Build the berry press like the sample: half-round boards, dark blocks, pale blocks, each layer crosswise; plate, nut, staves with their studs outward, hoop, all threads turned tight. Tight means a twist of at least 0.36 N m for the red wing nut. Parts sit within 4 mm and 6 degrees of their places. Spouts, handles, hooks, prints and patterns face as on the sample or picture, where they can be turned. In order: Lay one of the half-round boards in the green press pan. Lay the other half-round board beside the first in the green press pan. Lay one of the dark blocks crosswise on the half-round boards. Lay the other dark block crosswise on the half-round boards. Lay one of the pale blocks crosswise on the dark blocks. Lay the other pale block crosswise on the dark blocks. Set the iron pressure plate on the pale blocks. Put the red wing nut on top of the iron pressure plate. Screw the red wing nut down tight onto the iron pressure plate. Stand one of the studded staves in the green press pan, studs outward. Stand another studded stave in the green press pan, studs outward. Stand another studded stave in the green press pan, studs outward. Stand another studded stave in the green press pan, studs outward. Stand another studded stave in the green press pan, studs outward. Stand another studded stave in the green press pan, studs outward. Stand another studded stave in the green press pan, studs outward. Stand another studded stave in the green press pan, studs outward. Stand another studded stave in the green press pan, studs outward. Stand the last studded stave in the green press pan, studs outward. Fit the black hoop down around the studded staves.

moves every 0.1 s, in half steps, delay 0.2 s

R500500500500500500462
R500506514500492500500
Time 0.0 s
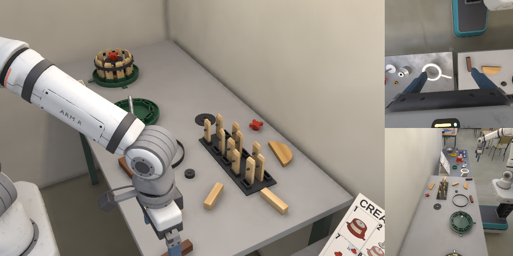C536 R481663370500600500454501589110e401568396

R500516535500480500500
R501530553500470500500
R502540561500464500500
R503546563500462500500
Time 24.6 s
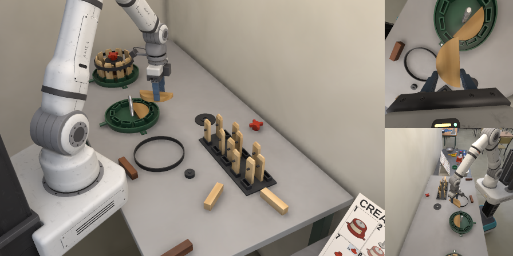C536 R465689550499600492525508596054e439565496

R415496528499540502500
R415498528499540502500
R415502528499542502500
R418514528499542502500
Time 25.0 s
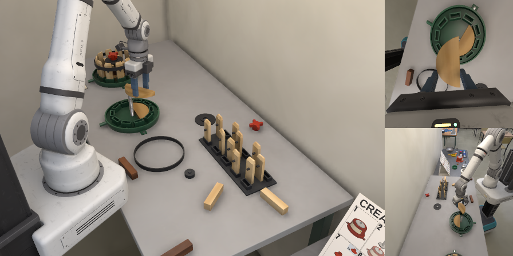C536 R448688556496600492552509585054e432564498

R424528525499542502500
R451552516499540502500
R478572508499540502500
R497580501501538503500
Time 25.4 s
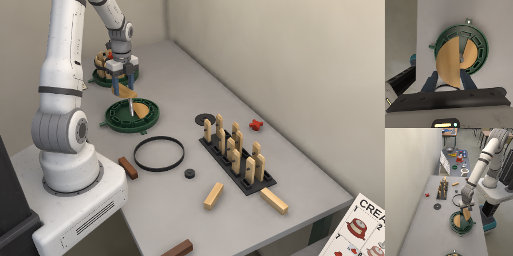C536 R432692561493599493574510566054e425566502

R500572500501534503500
R498502499499500502500
R499502502
hold
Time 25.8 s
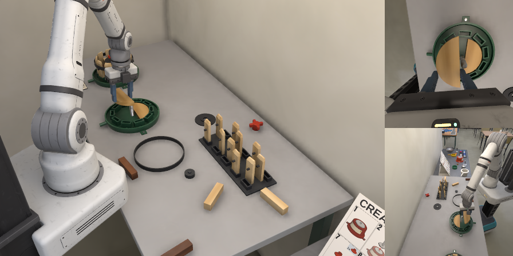C536 R430700561491599494582511556054e425570508

R500500500500500500500
hold
R500500500500502500500
R500498500502516501500
R500500500503526502500
R500512500502520501500
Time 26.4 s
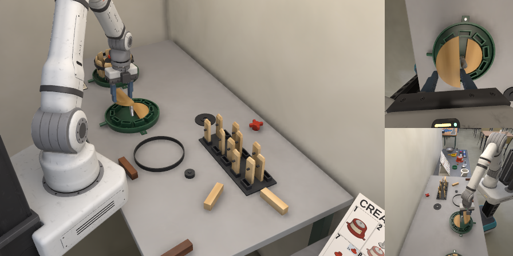C536 R430700562491599493583511554054e425570508

R500528500
R499538502
R500540500
R499538497
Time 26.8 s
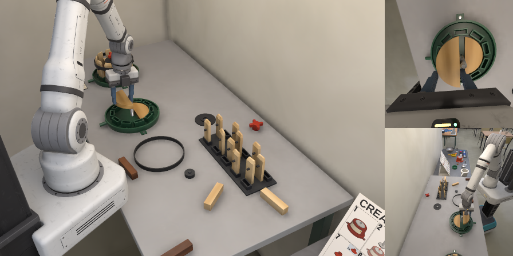C536 R430702562490599495589511545054e426571509

R499532497
R500518500
hold
hold
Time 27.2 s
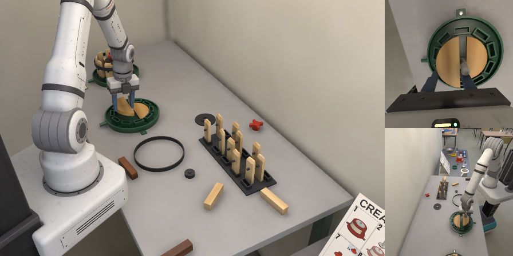C536 R430710562490599495589511545054e427575514

hold
R500514500
R498528499
R498536499
R500532500
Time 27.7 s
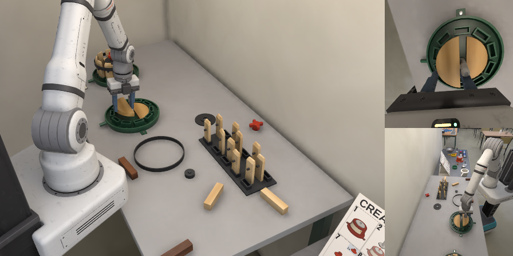C536 R430711562490599495589511545054e427576515

R501524498
R500514500500500500510
R500508500500500500506
R500504500
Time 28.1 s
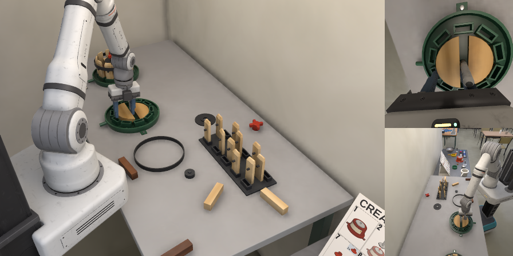C536 R430718562490599495589511545054e428580519

hold
hold
hold
hold
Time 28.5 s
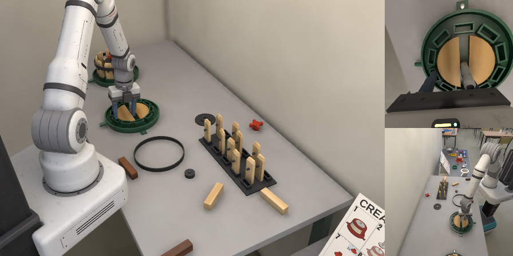C536 R430719562490599495589511545060e428581519

hold
R500468500
R500434500
R500402500
R502396494500498500500
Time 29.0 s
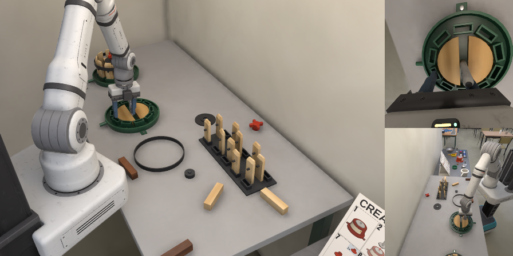C536 R430716562490599495589511545060e427580518

R511416472500492500500
R524446441500484500477
R534478415501476498500
R540500402501470498500
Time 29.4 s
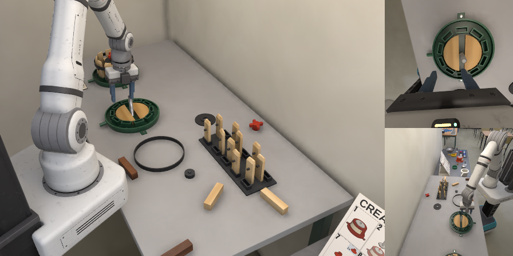C536 R431698558490599495587511548060e426568506

R542512394501468498500
R542514394499468497500
R546514396499468497500
R551516402501468498500
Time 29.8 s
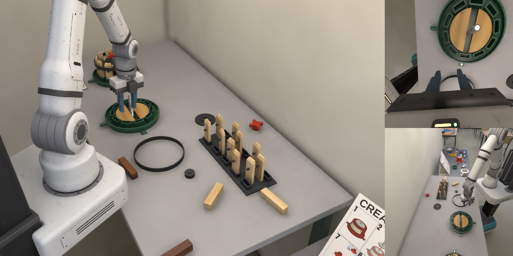C536 R440698538492600495575509565037e429562495

R571516420501468498500
R589518436501468498500
R598518444499468497500
R597516439501468498500
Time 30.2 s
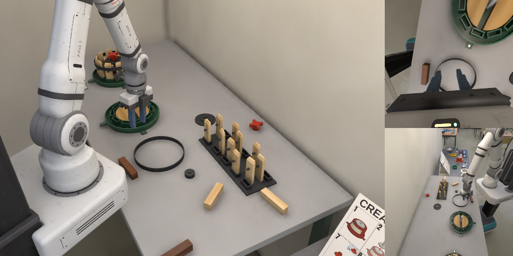C536 R449700521495600495561508579037e435559488

R592514431501468498500
R588512426501468498500
R581512422501468498500
R576512416501468498500
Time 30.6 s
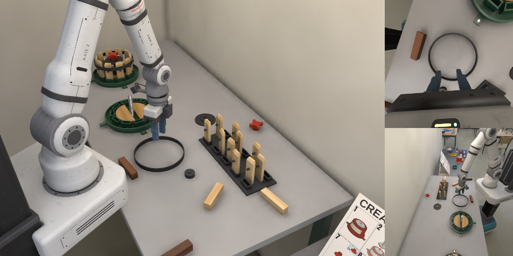C536 R471704506497600495539506592037e446561483

R571512408502468497500
R565510404501468498500
R557510401501468498500
R550510397501468498500
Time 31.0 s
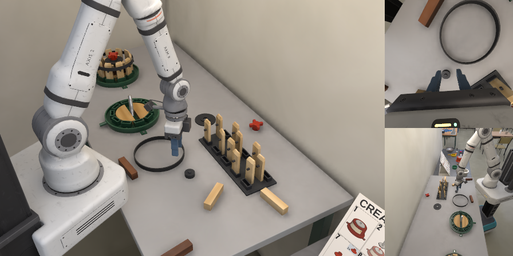C536 R485706489499600496518504598037e456562475

R542510394501468498500
R534510391501468498500
R528512390501468498500
R520512387500468500500
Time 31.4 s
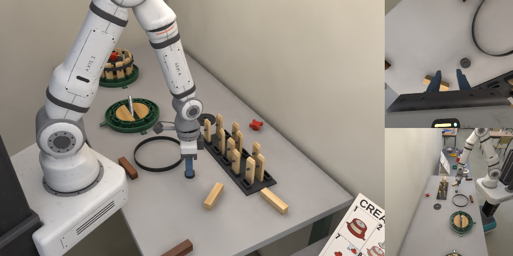C536 R495708468500600497495503600037e464563462

R512510386500468500500
R504510386500468500500
R495512385500470500500
R488514385500470500500
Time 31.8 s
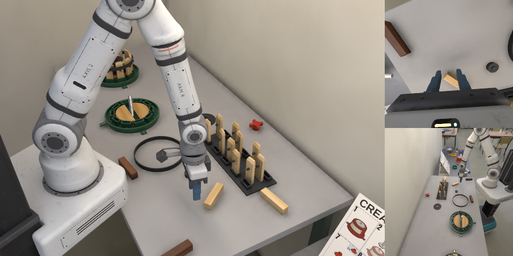C536 R498711445501600498473502596037e469564448

R479516389502468501500
R472516392502468501500
R472516403500472500500
R474514422500478500500
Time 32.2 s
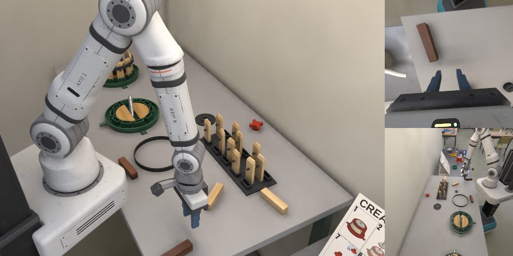C536 R494714423500600500452500588037e470566432

R484508454500486500500
hold
hold
hold
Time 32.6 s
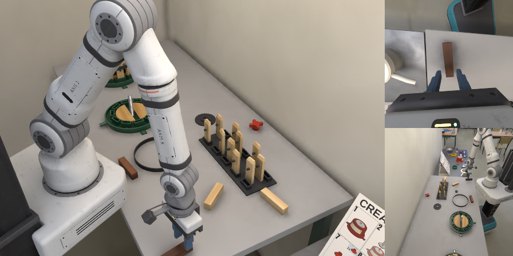C536 R490716409500600501441500580037e469568419

R501500498
R498502499
R497518501
R494532501499502502500
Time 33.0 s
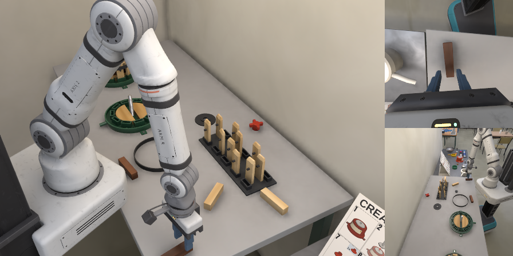C536 R490716409500600500441500580037e469568419

R497538501
R499530502
R500518500
hold
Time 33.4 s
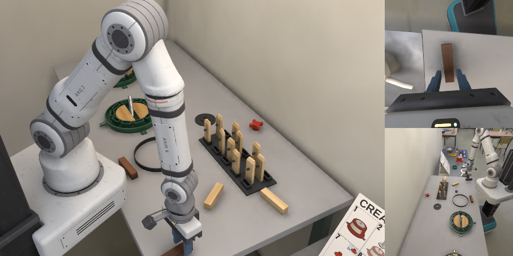C536 R489722409499600500441500581037e473572417

hold
R500500500500500500477
hold
hold
hold
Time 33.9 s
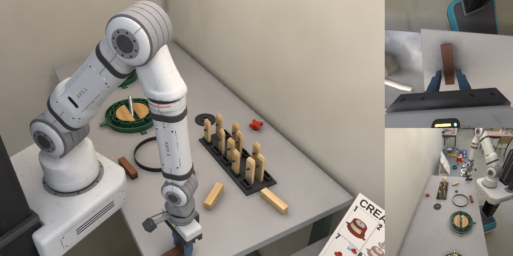C536 R489724409500600500441500581037e475574416

hold
hold
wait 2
R502476504
R506452516
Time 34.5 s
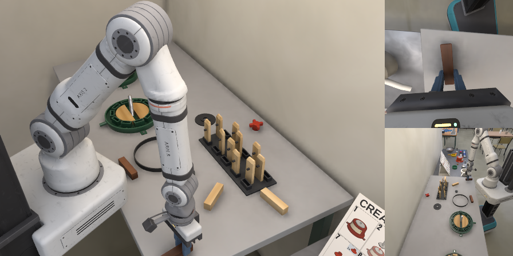C536 R489724409500600500441500581022e475574416

R520448551500502500500
R532460587
R537474609500504500500
R529478614
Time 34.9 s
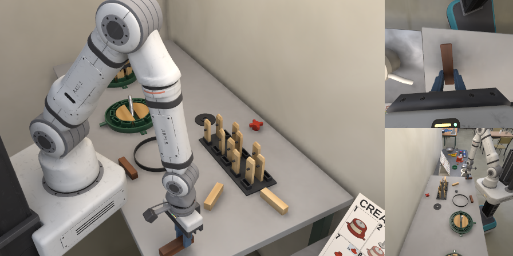C536 R491717413500600500442500581022e471568422

R518482616501504498500
R511484619
R505486622502502501500
R496486621502502501500
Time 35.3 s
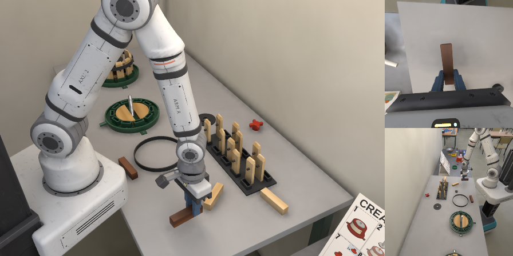C536 R496712433500600499443501582022e470565439

R485486619
R476486618503504499500
R467486617
R460486614502504501500
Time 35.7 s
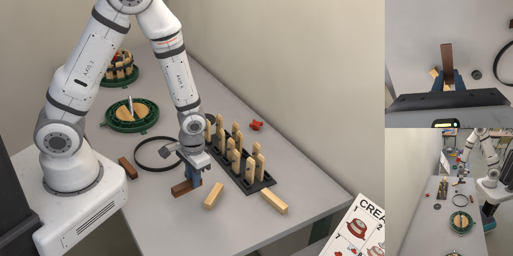C536 R496709460500600499445501583022e466563455

R451486609
R443486606
R435486601502502501500
R430484598502504501500
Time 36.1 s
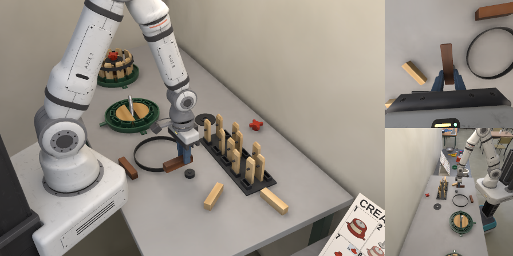C536 R489706483500600499447500585022e459561468

R423482590502504501500
R416482586502504501500
R410482580
R411480578502504501500
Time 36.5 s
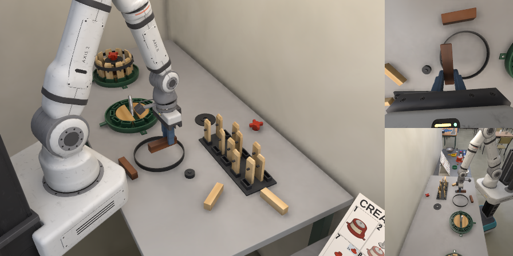C536 R475703503500600500449500586022e448559478

R430480590502504501500
R452480604501504503500
R466482616501504503500
R467484617
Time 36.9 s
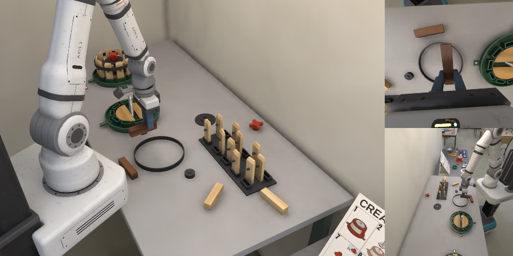C536 R458699519500600500451500587022e437558484

R466484616500504500500
R466484616
R467486617502504501500
R470496609
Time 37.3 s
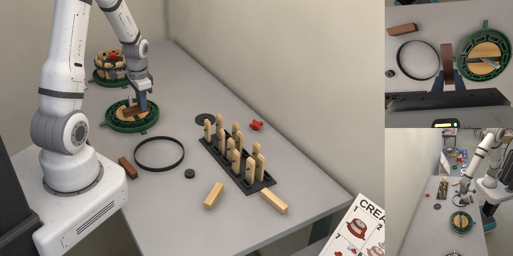C536 R451695543500600500453500588022e432561493

R477530580502502501500
R486570548
R495590518
R500584504
